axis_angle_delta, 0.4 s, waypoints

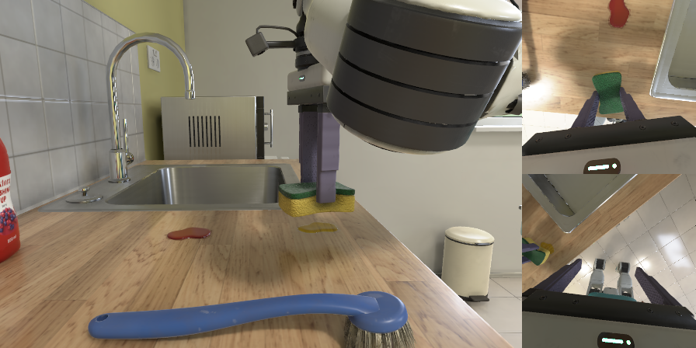R 367 68 1103, 0 0 -100, 0 -100 0, 128. L 336 353 976, 0 0 -100, 86 -50 0, 48. Camera 50 750 1085, 70 -70 -18, -71 -71 -1

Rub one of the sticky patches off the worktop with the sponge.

right position: 0.0 0.0 0.0; rotation: 0.72 0.61 0.32 0.1
left position: 1.1 -1.9 0.0; rotation: -0.79 -0.51 -0.33 0.2; gripper: 4.6
